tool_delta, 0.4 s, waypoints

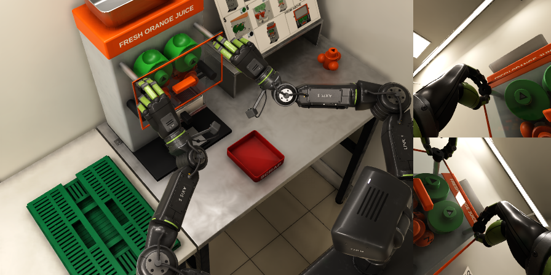R 21 899 996, -62 -1 78, -40 -85 -33, 26, tips 15 26 124, 24 67 125, 6 66 125, -10 42 56, -22 42 51. L -181 899 834, -63 0 78, 8 99 7, 25, tips 15 -25 124, 24 -67 126, 6 -65 125, -10 -43 56, -22 -42 51. Base. Camera 1305, -2 80 60, 100 2 0

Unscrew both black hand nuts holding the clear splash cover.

R501501500499500413485t501517496i499491498m500494498r500500500l501500500 L503500499501500412485t504482495i498510497m500507497r500501500l500500500 B500500500
